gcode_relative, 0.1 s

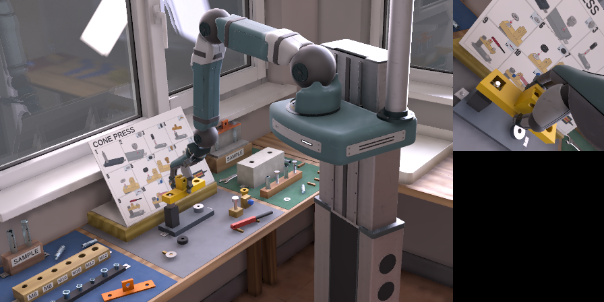R 226 -493 132, -3 0 -100, 33 -94 0, 34, tips 15 21 124, 24 70 126, 7 70 125. Base. Camera 992 1265 1070, -43 -81 -39, -87 49 -5

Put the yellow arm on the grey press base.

G91 G1 X0.1 Y-0.2 Z-1.6 A0.0 B0.0 C0.0 S18.9
